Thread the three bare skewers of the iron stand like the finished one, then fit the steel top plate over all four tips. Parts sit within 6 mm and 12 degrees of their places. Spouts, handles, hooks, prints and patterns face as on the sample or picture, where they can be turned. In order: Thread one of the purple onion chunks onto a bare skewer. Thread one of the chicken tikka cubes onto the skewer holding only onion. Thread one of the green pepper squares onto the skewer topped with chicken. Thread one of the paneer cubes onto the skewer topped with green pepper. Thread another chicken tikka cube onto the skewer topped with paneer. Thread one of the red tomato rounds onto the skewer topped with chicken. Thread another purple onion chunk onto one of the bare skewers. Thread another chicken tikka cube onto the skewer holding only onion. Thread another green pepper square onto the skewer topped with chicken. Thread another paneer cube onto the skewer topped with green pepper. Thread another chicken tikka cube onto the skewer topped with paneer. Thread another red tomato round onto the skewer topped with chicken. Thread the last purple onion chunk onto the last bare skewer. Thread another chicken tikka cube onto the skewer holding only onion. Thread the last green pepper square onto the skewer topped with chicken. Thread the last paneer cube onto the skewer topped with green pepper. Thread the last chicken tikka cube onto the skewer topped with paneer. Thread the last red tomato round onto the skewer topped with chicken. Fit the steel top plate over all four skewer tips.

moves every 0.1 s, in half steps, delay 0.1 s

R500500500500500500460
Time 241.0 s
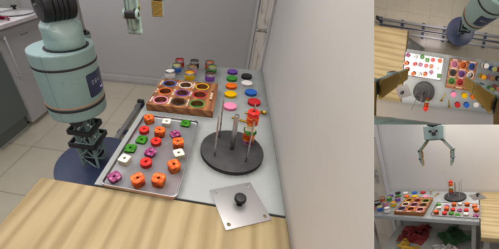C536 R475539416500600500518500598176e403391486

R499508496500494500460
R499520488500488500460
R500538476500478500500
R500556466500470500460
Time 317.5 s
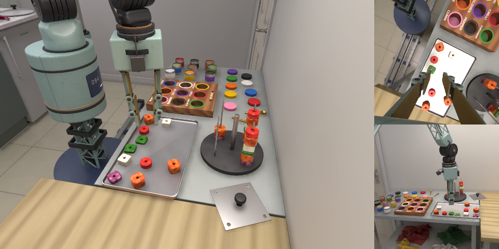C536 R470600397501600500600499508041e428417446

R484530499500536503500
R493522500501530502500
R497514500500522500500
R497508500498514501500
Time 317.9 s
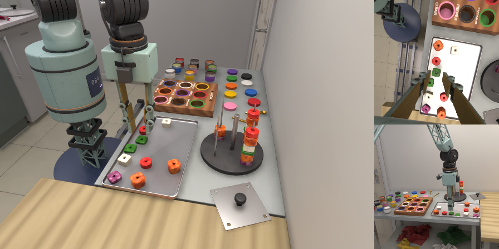C536 R466608397500600501598500480041e429420442

hold
R500502500
hold
hold
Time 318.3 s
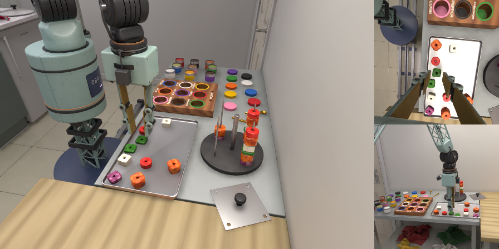C536 R466608397500600500597500475041e430421442

R501520502
R501540502500502500500
R502544499
R499528498
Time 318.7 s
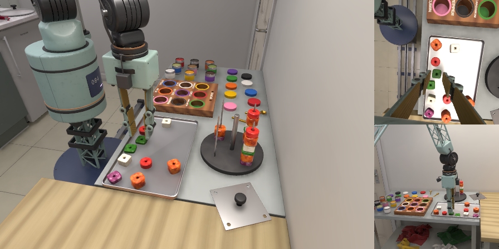C536 R466613397500600500597500475041e432423440

R500512500
R500506500
hold
R500500500
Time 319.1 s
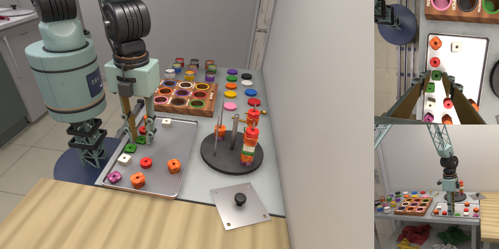C536 R466617397500600500597500475041e434426437

hold
R500500500500500500488
hold
hold
hold
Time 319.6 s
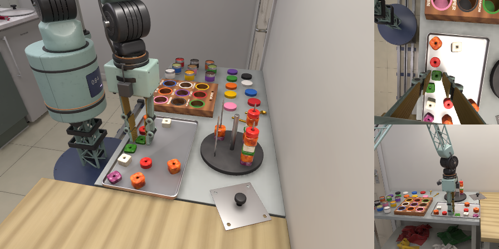C536 R466617397500600500597500475033e434426437

hold
hold
R500490500500500500497
R500478500500498500500
